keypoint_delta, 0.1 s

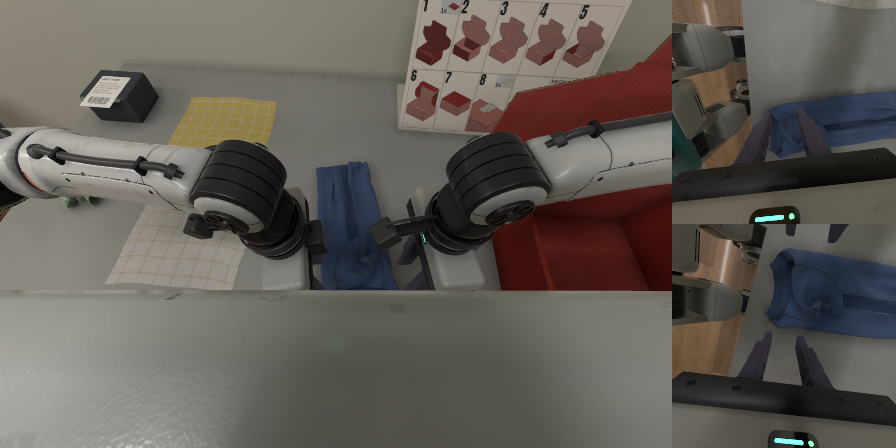R 123 441 139, -3 100 0, -10 0 100, 40. L -34 438 137, 17 99 2, -10 0 99, 42. Base. Head 0 62. Camera 515, 0 88 47, 100 0 0

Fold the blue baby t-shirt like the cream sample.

R489509495498500494498501502 L517510488500500505501500496 B500500500 E500500
